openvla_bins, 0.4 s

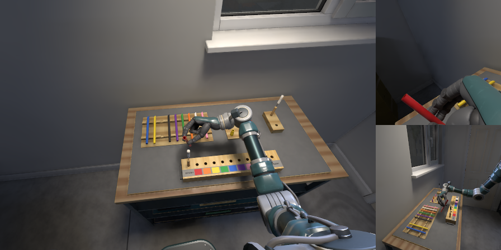R 0 57 644, -63 78 -1, -75 -60 26, 6, tips 15 36 125, 24 58 126, 7 58 126, -10 42 56, -22 41 51. Base. Head -10 52. Camera 716, 0 -61 -79

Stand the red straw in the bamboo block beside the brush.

149 141 108 82 128 160 0 128 128 128 128 128 128 128 128 128 128 128 128 128 128 128 128 128 128 128 128
